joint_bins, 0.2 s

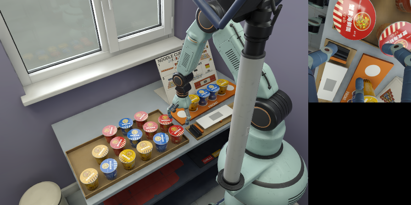R joints -9 36 124 -4 16 19, 393 60 121, 1 -1 -100, 99 -10 1, 91, tips 0 -54 147, 47 27 147, -46 26 146. Torso joints 322. Base. Camera -333 659 1014, 65 -39 -65, -55 -84 -4

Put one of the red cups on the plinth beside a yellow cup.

108 126 137 120 121 182 164 128 128 128 128 128 128 128 128 128 128 128 128 128
